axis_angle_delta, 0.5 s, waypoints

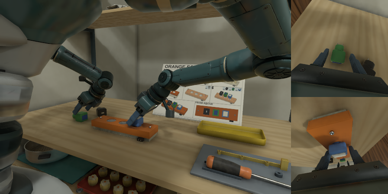R 472 -43 60, 13 63 -76, -98 21 0, 58. L 553 243 55, 15 69 -71, 98 -21 0, 66. Base. Camera -140 -244 281, 95 25 -20, 25 -97 1

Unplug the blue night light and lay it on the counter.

right position: -1.0 -4.7 -0.4; rotation: -0.66 0.21 -0.72 0.2
left position: -0.8 -3.1 6.1; rotation: -0.97 0.25 0.05 9.4
base: 0.0 0.0 0.0
